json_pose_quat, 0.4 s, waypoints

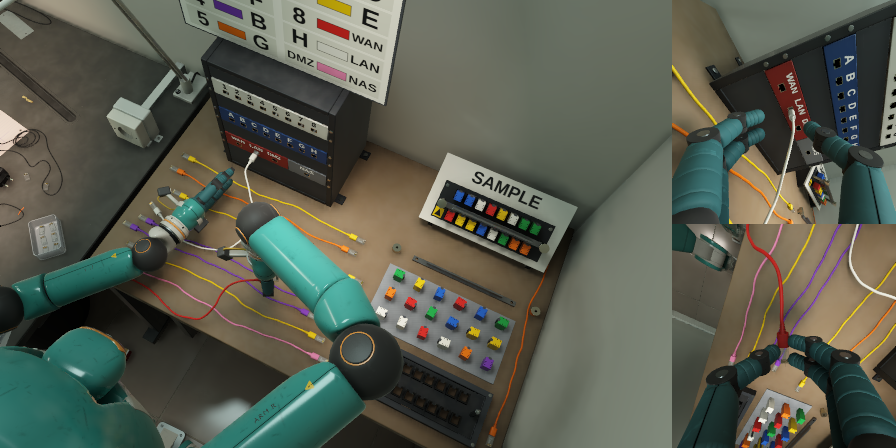R 450 -136 138, -1 -1 -100, 86 51 -1, 7, tips 0 -13 145, 12 12 146, -12 11 147. L 617 77 100, 99 -16 -3, -4 -40 91, 43, tips 0 30 145, 12 -29 147, -12 -29 147. Base. Camera 158 -394 1171, 40 17 -90, 46 -89 3
{"right": {"position": [0.450, -0.136, 0.138], "rotation": [0.004, -0.494, -0.869, 0.006], "gripper": 0.007, "thumb": [0.000, -0.013, 0.145], "index": [0.012, 0.012, 0.146], "middle": [-0.012, 0.011, 0.147]}, "left": {"position": [0.617, 0.077, 0.100], "rotation": [0.425, 0.630, 0.344, 0.551], "gripper": 0.043, "thumb": [0.000, 0.030, 0.145], "index": [0.012, -0.029, 0.147], "middle": [-0.012, -0.029, 0.147]}, "base": [0.000, 0.000, 0.000]}

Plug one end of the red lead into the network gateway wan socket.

{"right": {"position": [0.505, -0.071, 0.171], "rotation": [0.001, -0.379, -0.926, 0.001], "gripper": 0.000, "thumb": [0.000, -0.003, 0.142], "index": [0.012, 0.005, 0.144], "middle": [-0.012, 0.006, 0.144]}, "left": {"position": [0.547, 0.091, 0.104], "rotation": [0.520, 0.590, 0.404, 0.466], "thumb": [0.000, 0.031, 0.145]}}
